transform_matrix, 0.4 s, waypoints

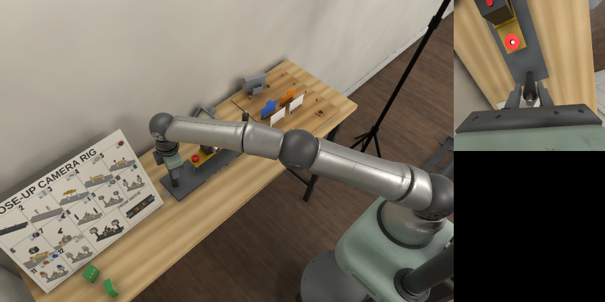R 642 400 106, 1 0 -100, -97 25 -1, 33. Base. Camera 85 679 1060, 42 -39 -82, -67 -74 1
matrix: -0.254 -0.967 0.011 0.642 -0.967 0.254 0.001 0.400 -0.004 -0.011 -1.000 0.106; gripper: 0.033
base: 0.000 0.000 0.000

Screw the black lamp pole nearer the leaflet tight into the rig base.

matrix: 0.570 -0.822 0.006 0.643 -0.822 -0.570 0.005 0.401 -0.001 -0.008 -1.000 0.106
